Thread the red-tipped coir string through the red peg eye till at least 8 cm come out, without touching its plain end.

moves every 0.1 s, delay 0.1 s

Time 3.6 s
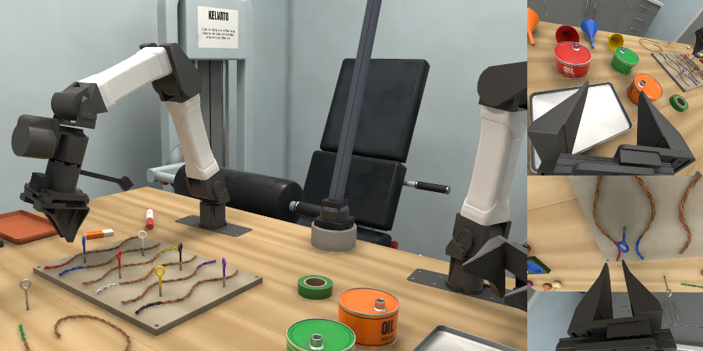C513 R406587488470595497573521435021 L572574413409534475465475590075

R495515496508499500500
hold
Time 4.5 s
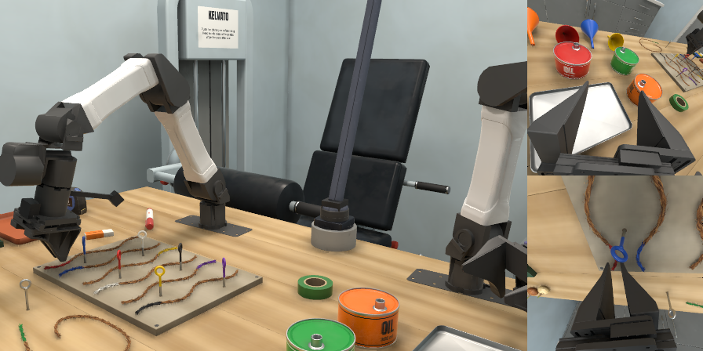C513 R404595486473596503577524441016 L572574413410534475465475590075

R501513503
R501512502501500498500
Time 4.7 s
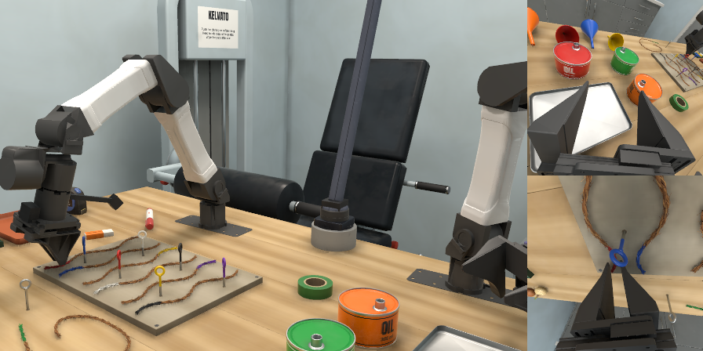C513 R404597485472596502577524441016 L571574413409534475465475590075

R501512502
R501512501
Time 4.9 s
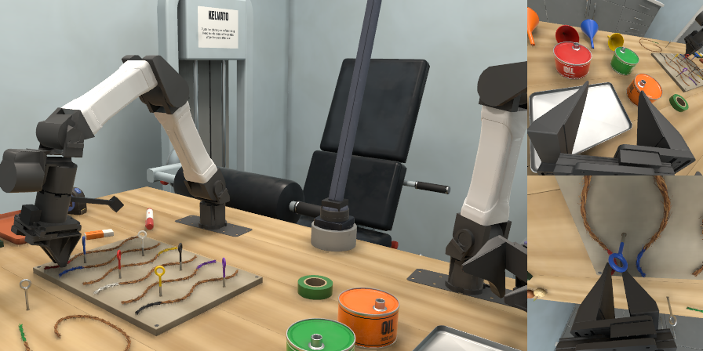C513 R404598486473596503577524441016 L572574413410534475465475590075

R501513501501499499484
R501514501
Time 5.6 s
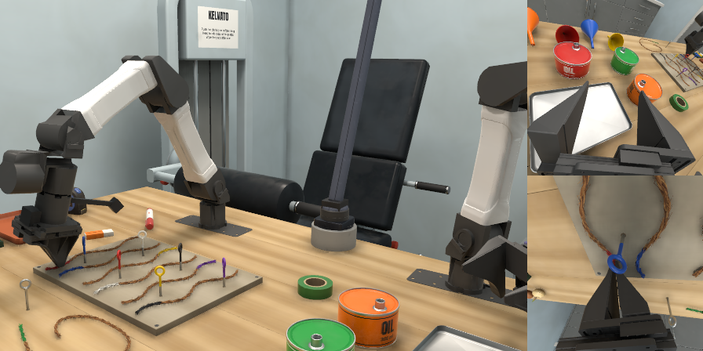C513 R404597485473596502577523441003 L572574413409534475465475590075

R500470502
R498468500498500501500
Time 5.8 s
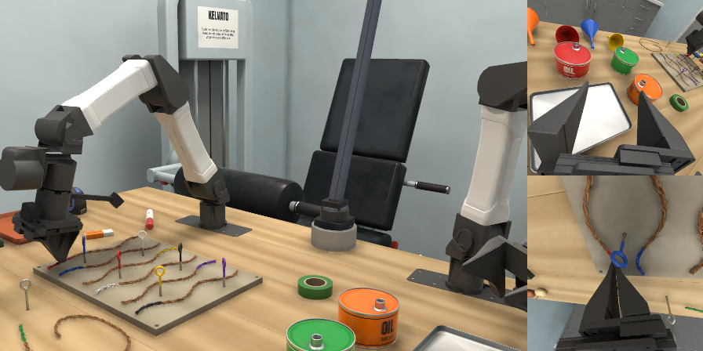C513 R405595486474596504578524442003 L572574413409534475465475590075

R497475498
R497482498
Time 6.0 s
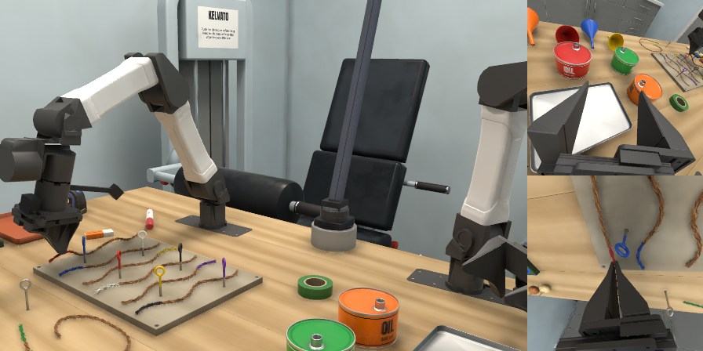C513 R405591487474596504578524442003 L572574413410534475465475590075

hold
hold
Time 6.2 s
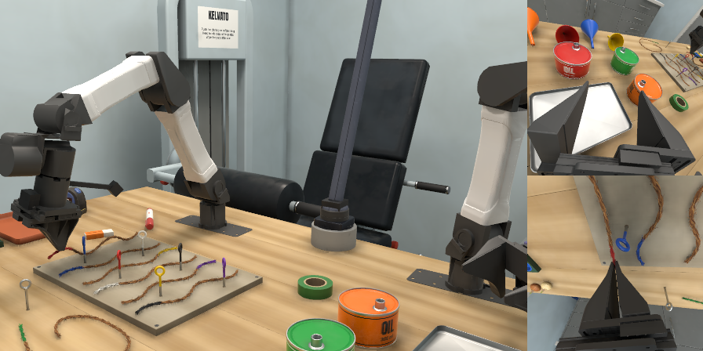C513 R404590486474596504577524441003 L572574413409534475465475590075

hold
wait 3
R498482500493501501500
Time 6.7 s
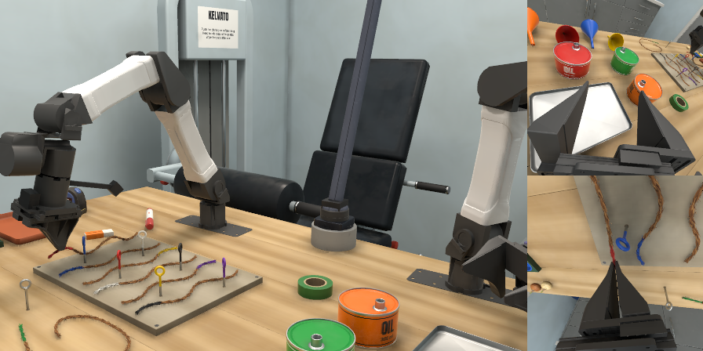C513 R404590486474596504577524441003 L572574413409534475465475590075

R499473500488503502500
R502463499483504503500
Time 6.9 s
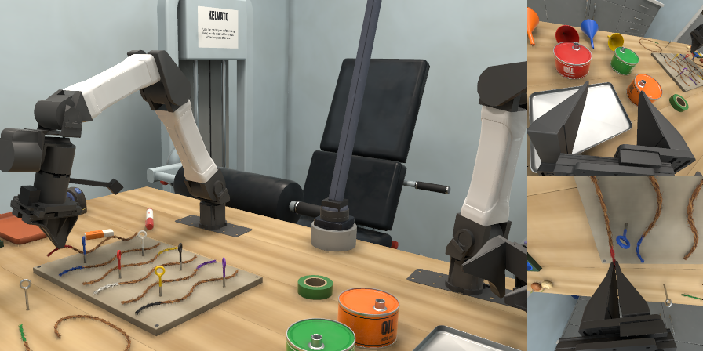C513 R404586486473596498576520439003 L572574413410534475465475590075

R506460499481505502500
R510459498480505502500
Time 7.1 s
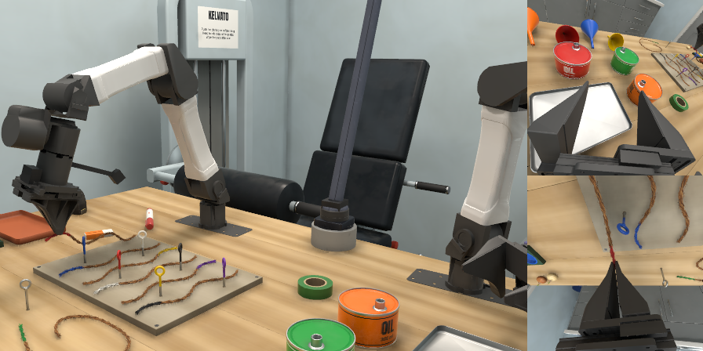C513 R405580486471595490575516436003 L572574413409534475465475590075

R513461498480505502500
R516463496480504502500
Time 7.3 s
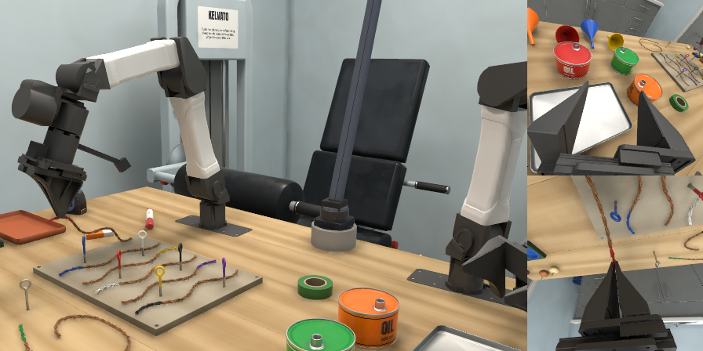C513 R407572485469593478573508432003 L572574413410534475465475590075

R517463495480504501500
R517462495480505502500
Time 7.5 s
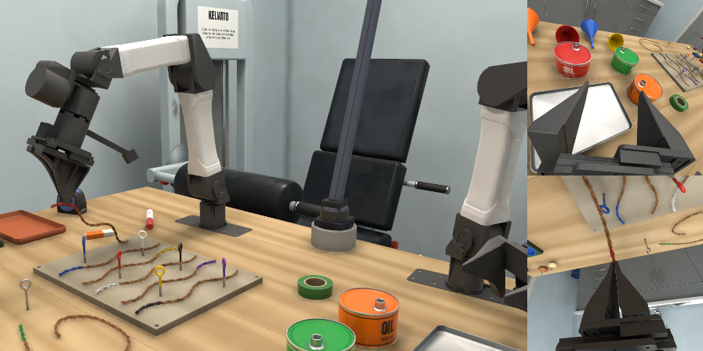C513 R410566484467589468571501430003 L572574413409534475465475590075

R517462496479505502500
R518462496479505502500
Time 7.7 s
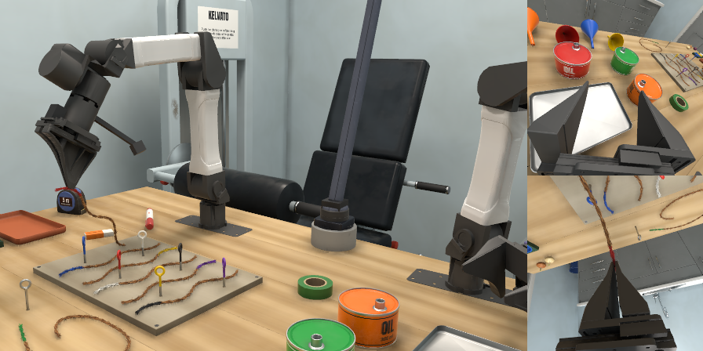C513 R413558483465584458568492427003 L572574413410534475465475590075

R521462494480504500500
R529465492483505495500
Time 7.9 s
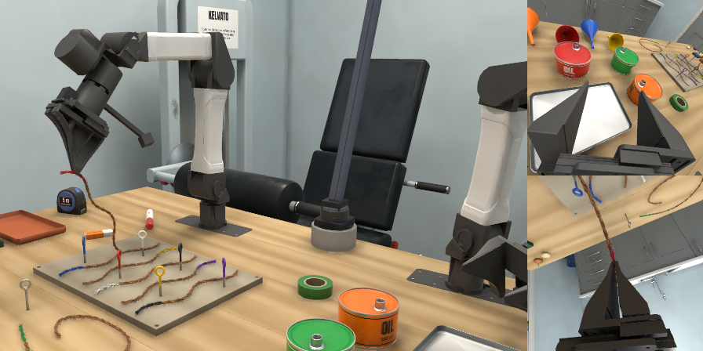C513 R416551483462577448566483427003 L572574413410534475465475590075

R536470491486505490500
R542476489489504486500
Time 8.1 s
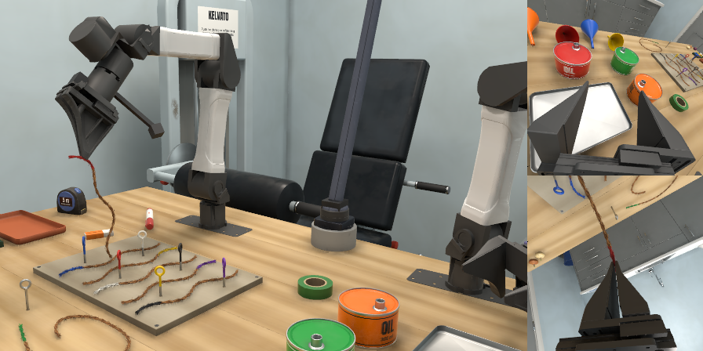C513 R421545481463572442562473427003 L572574413409534475465475590075

R544479488491504483500
R545486489493504482500
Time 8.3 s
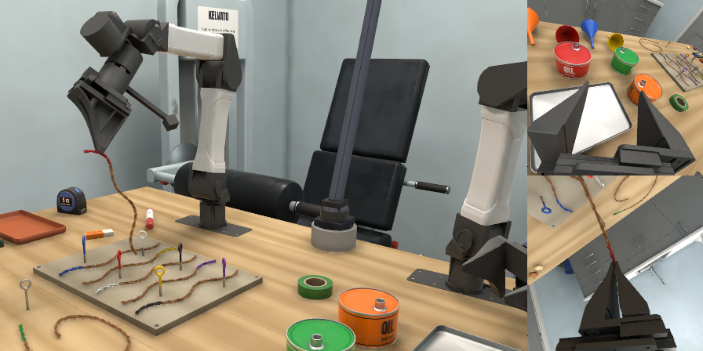C513 R429542479469573439557463427003 L572574413409534475465475590075

R545493491494504481500
R545498488492503481500
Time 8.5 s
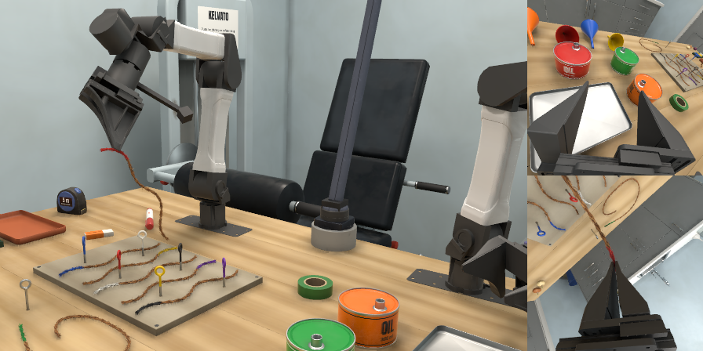C513 R440541475478574436547451427003 L572574413410534475465475590075

R544504486491503482500
R545511486492504482500
